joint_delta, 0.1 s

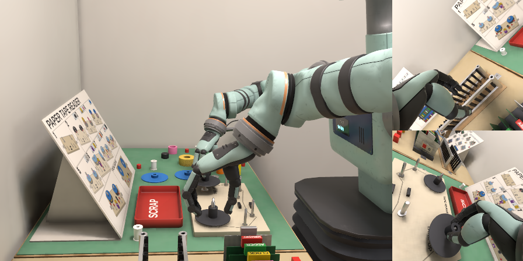R joints 36 74 -36 133 80 -64 37, 410 -186 67, -1 4 -100, 70 71 3, 15, tips 12 25 105, 18 53 106, 4 52 105. L joints 108 93 -98 137 81 -71 99, 450 251 174, 0 0 -100, -100 0 0, 35, tips 12 -15 105, 18 -63 105, 4 -63 105. Torso joints 204. Base. Camera 530 802 438, -9 -97 -25, -100 8 3

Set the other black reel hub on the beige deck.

R480482489487467513488486t501503499i500497499m500499499 L500500500500500500500499t500500500i500500500m500500500 B500500500
